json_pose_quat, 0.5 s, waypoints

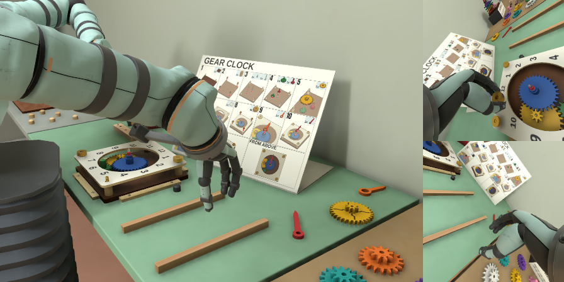R 422 -371 152, 0 0 -100, 80 60 0, 42, tips 13 12 105, 20 66 105, 6 66 106. L 377 141 124, 0 0 -100, -86 51 0, 20, tips 12 -21 105, 20 -52 105, 6 -54 105. Base. Camera 229 -906 461, 30 88 -36, 94 -33 -2
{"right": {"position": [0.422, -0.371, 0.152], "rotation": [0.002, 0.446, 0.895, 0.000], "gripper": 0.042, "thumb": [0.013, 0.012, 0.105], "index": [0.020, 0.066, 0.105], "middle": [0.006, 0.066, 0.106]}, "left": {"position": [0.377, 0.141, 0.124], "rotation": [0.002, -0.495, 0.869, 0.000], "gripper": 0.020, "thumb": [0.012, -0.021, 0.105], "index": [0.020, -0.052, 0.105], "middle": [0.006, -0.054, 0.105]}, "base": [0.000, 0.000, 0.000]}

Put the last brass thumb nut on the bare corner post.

{"right": {"middle": [0.006, 0.067, 0.106]}, "left": {"position": [0.364, 0.103, 0.124], "rotation": [-0.001, -0.452, 0.892, 0.000], "gripper": 0.005, "thumb": [0.013, -0.030, 0.103], "index": [0.019, -0.045, 0.103], "middle": [0.006, -0.051, 0.104]}}
